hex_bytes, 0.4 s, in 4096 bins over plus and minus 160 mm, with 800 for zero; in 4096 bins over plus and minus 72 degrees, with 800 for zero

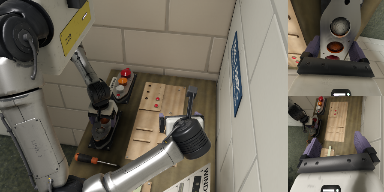R 96 632 546, -5 56 83, 100 1 5, 94. L -189 937 805, 0 100 0, -98 0 19, 82. Camera 1010, -1 70 72, 100 1 0

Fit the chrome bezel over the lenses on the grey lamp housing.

8008008008008008000008008078828018048003B7
